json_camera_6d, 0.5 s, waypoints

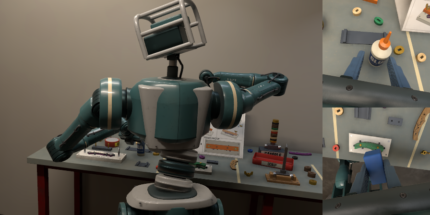R 187 68 1460, -5 97 22, 98 1 19, 30. L -118 180 1611, 26 51 82, 93 11 -36, 47. Base. Camera 1388, 5 -98 -21
{"right": {"position": [0.187, 0.068, 1.460], "rotation": [-0.184, -0.226, 0.957, 0.981, 0.010, 0.192], "gripper": 0.030}, "left": {"position": [-0.118, 0.180, 1.611], "rotation": [0.276, -0.851, 0.446, 0.925, 0.110, -0.363], "gripper": 0.047}, "base": [0.000, 0.000, 0.000]}

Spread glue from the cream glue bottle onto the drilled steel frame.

{"right": {"position": [0.187, 0.068, 1.460], "rotation": [-0.184, -0.226, 0.957, 0.981, 0.010, 0.192], "gripper": 0.021}, "left": {"position": [-0.232, 0.160, 1.650], "rotation": [0.284, -0.569, 0.772, 0.954, 0.086, -0.288], "gripper": 0.024}, "base": [0.000, 0.000, 0.000]}
